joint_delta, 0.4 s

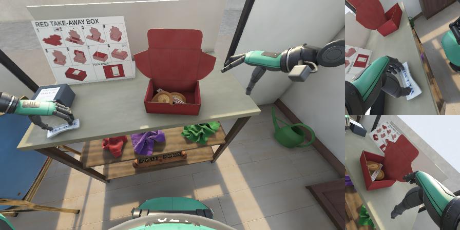R joints 92 82 -85 117 98 -36 -11, 512 -226 1004, 23 20 -95, 71 63 31, 96, tips 15 -12 123, 21 105 124, 4 106 125, -13 107 122, -28 105 102. L joints 10 56 13 84 90 -91 -73, 425 461 847, -1 0 -100, -44 90 1, 56, tips 15 -11 124, 21 -82 125, 4 -82 125, -13 -82 122, -27 -85 109. Torso joints 242. Base. Head 0 45. Camera 135 0 1287, 62 0 -79, 0 -100 0

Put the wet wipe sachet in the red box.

Rt500500500i500500500m500499500r500499500l500500500 L496496499498497504495498t500498500i500502500m500501500r500502500l500502500 B500500500
